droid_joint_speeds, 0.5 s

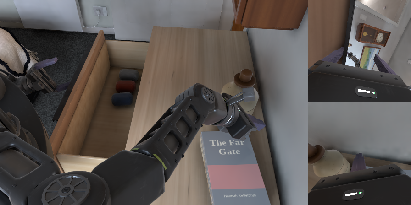R joints -100 -53 -105 110 50 -44 73, 642 -449 360, 75 -26 -61, -33 -95 0, 0. L joints 106 88 31 108 30 73 95, 343 207 252, 65 -63 43, -31 30 90, 110. Torso joints 540. Camera 150 -638 944, 40 54 -74, 80 -60 -1

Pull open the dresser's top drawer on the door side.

[-0.09, -0.22, -0.15, -0.19, -0.20, 0.07, -0.01, 1.00, 0.05, -0.18, -0.06, 0.04, -0.01, -0.05, 0.02, 0.00, -0.001]
